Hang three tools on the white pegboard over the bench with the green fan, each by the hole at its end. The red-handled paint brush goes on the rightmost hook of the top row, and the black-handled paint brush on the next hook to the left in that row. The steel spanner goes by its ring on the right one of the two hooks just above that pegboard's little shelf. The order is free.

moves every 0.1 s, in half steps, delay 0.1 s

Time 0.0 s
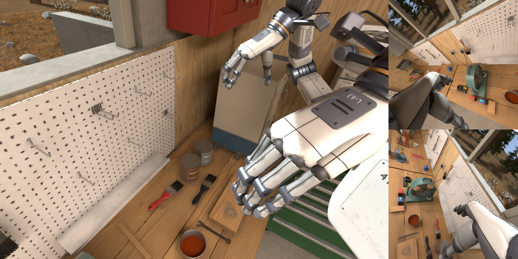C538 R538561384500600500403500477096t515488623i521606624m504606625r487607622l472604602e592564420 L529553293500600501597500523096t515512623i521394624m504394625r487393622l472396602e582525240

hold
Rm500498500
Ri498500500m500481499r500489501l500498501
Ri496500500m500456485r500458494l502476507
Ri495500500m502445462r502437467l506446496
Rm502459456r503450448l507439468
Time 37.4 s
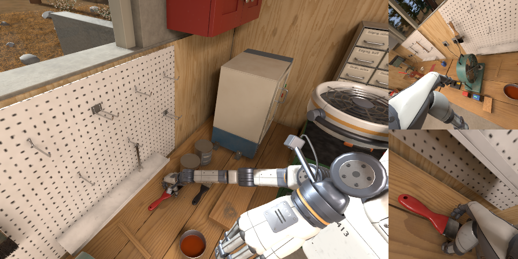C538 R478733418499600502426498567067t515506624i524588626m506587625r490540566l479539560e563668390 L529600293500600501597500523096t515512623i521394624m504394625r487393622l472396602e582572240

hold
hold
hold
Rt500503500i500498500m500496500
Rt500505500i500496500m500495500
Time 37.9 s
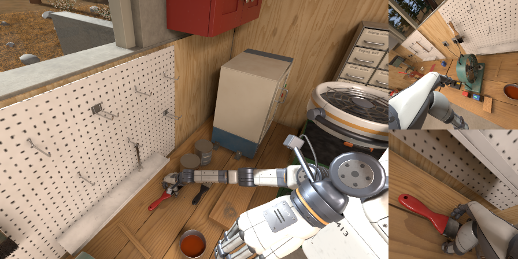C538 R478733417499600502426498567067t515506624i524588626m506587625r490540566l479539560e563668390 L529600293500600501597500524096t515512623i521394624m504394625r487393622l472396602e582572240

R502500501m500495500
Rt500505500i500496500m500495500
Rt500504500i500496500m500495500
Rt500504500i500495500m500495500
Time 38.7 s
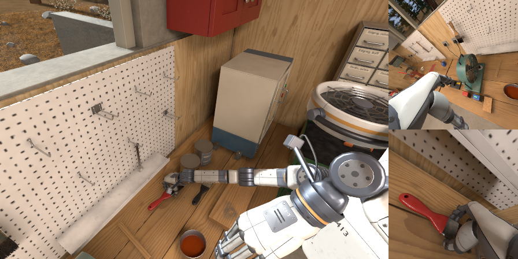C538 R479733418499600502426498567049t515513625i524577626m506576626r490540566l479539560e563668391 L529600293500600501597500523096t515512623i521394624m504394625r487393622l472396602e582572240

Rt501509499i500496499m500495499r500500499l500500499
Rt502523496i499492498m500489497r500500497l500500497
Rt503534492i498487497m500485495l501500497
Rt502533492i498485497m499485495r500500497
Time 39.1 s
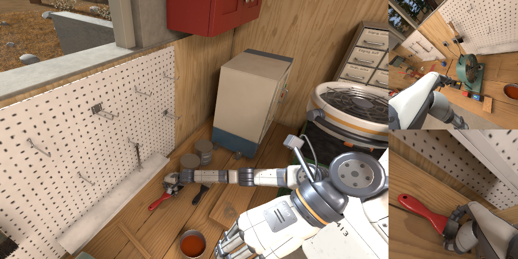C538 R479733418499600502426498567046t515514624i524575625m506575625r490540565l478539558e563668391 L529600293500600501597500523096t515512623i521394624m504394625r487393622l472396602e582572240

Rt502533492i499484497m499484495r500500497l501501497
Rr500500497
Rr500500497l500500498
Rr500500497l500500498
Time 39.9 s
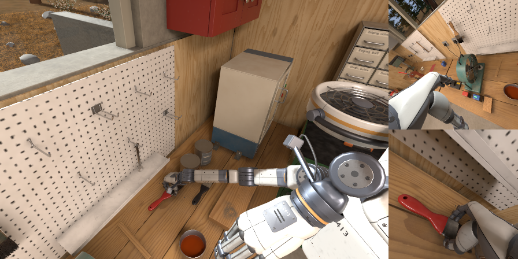C538 R479731418499600502426498567045t515515624i524575625m506575625r490540557l479541552e564668391 L529600293500600501597500523096t515512623i521394624m504394625r487393622l472396602e582572240

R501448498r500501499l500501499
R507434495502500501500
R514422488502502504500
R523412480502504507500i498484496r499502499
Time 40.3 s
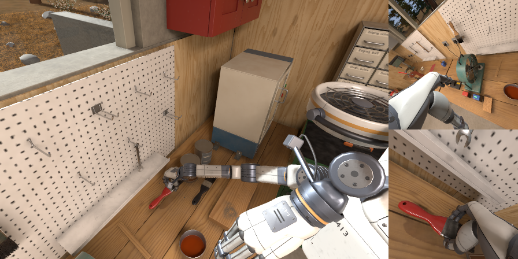C538 R480718416497600503426496567045t515515624i524575625m506575625r490541557l478542551e568666397 L529600293500600501597500523096t515512623i521394624m504394625r487393622l472396602e582572240

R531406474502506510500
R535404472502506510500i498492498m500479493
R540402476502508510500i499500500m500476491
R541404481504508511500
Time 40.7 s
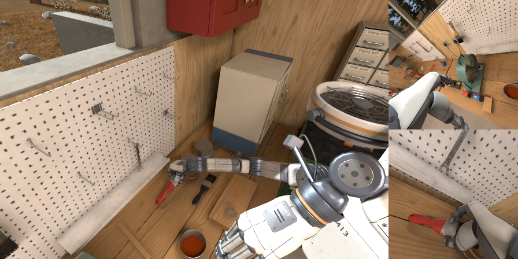C538 R487697411489599506430488571036t516519624i523563623m505579626r490543556l478542551e576664404 L529600293500600501597500523096t515512623i521394624m504394625r487393622l472396602e582572240

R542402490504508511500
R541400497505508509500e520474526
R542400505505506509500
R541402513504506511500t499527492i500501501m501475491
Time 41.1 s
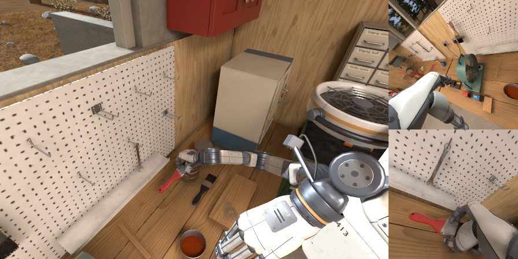C538 R496676410481598511435480574036t517520624i523564623m504579626r490543556l478542551e581659409 L529600293500600501597500523096t515512623i521394624m504394625r487393622l472396602e582572240

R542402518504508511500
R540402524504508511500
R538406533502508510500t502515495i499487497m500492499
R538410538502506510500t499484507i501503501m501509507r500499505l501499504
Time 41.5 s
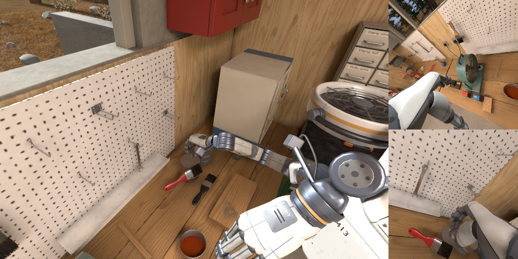C538 R504655415474595515442472576000t516547616i522562623m505554618r490543556l478542551e582656411 L529600293500600501597500523096t515512623i521394624m504394625r487393622l472396602e582572240

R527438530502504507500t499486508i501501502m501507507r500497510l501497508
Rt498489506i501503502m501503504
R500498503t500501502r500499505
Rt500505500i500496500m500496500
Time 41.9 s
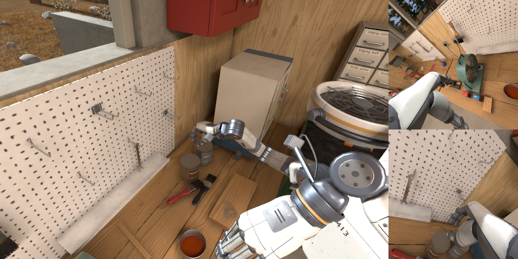C538 R508647419471594516444470577011t515535624i523562625m507559625r490540566l479539559e582655412 L529600293500600501597500523096t515512623i521394624m504394625r487393622l472396602e582572240

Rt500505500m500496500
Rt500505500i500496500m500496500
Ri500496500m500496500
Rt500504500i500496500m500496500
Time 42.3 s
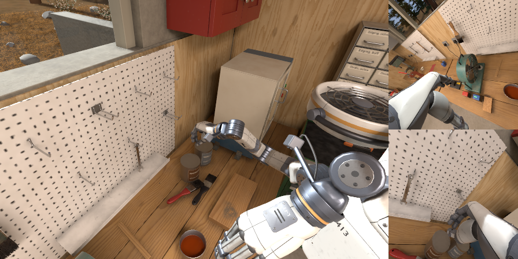C538 R508647419471594516444470577002t515540624i523558625m507555625r490540566l479539559e582655412 L529600293500600501597500523096t515512623i521394624m504394625r487393622l472396602e582572240

Rt500498500i500499500m500502500
R498508499t500495500i500501500m500504500
R494518498498500499500t500495500
R485540493497500495500
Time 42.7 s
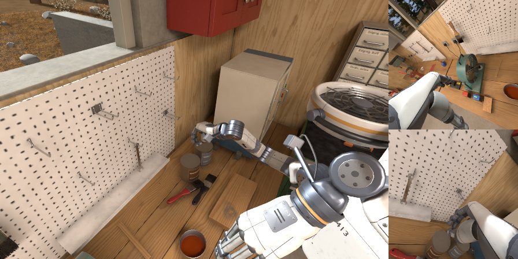C538 R507649418471595516444470577005t515537624i523557625m507557625r490540566l479539559e583656411 L529600293500600501597500523096t515512623i521394624m504394625r487393622l472396602e582572240

R479560491496500492500
R472580490496502489500
R469592488494502488500
R467594487493500489500e496512492
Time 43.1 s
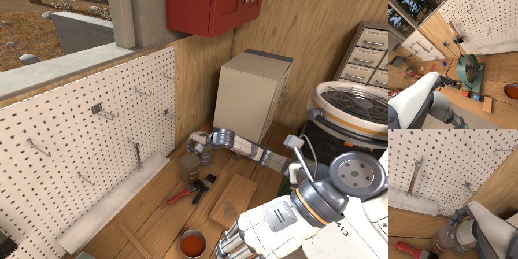C538 R502665416479597512443478579007t515536624i523557625m507558625r490540566l479539559e582659409 L529600293500600501597500523096t515512623i521394624m504394625r487393622l472396602e582572240

R467594487493500489500
R467596487494500488500
R466596485493500489500
R464596487493502489500
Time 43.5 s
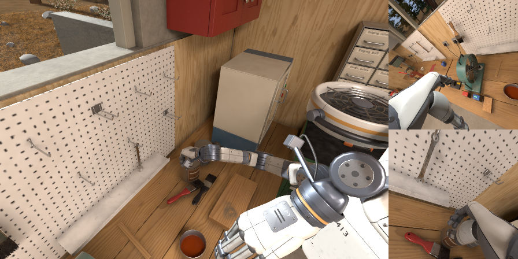C538 R495686413488599508441487579007t515536624i523557625m507558625r490540566l479539559e579662406 L529599293500600501597500523096t515512623i521394624m504394625r487393622l472396602e582572240

R464594487494502488500
R467588487494500488500
R472582488495500491500
R481576492497500495500
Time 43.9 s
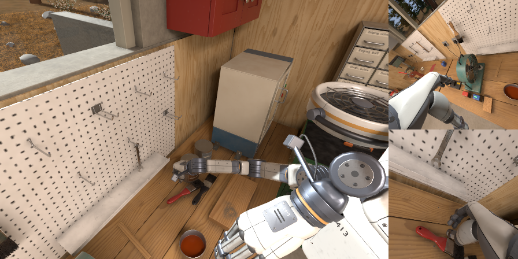C538 R488705410497600503441495580007t515536624i523557625m507558625r490540566l479539559e572667399 L529600293499600501597500523096t515512623i521394624m504394625r487393622l472396602e582572240

R489570494498500496500
R495560496498500499500
R498550499
R500536500
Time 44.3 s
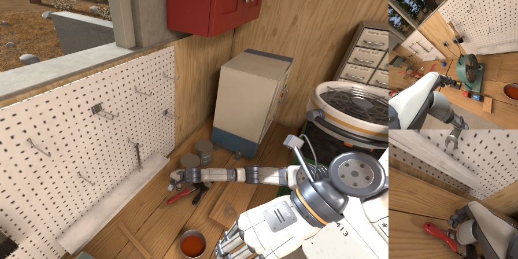C538 R487719409499600502441498580007t515536624i523557625m507558625r490540566l479539559e571670395 L529600293500600501597500523096t515512623i521394624m504394625r487393622l472396602e582572240

R500524500
R499510502
hold
R500500500
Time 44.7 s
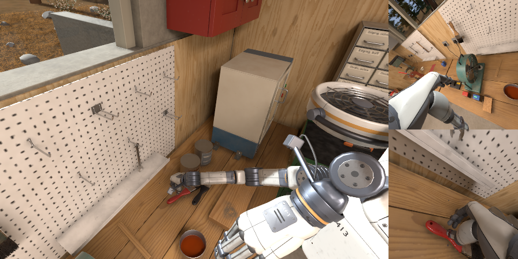C538 R487722409498600502441497580007t515536624i523557625m507558625r490540566l479539559e571671394 L529600293500600501597500523096t515512623i521394624m504394625r487393622l472396602e582572240

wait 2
R500502500
R500506500
R500510500
R500510500
R500510500
